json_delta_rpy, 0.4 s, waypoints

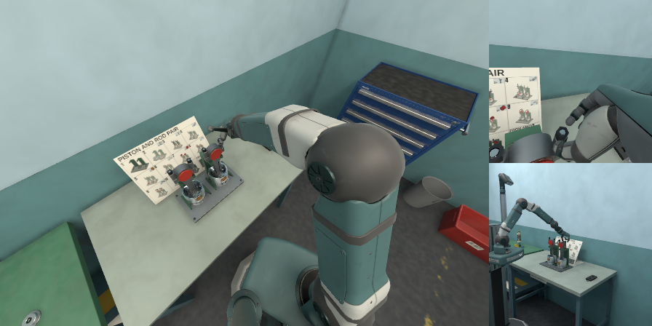R 410 522 308, -17 39 -90, 92 40 0, 17, tips 15 24 124, 15 69 125, 6 43 74. Base. Head 26 55. Camera 5 205 841, 51 25 -82, 44 -90 0

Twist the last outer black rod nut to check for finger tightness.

{"arm": {"position": {"x": -1.0, "y": 2.8, "z": 1.2}, "rotation": {"roll": -14.3, "pitch": -6.4, "yaw": 18.7}, "thumb": {"thumb_x": -0.3, "thumb_y": 0.3, "thumb_z": 0.0}, "index": {"index_x": -0.2, "index_y": -0.5, "index_z": -0.1}, "middle": {"middle_x": -0.1, "middle_y": 0.2, "middle_z": 0.4}}}
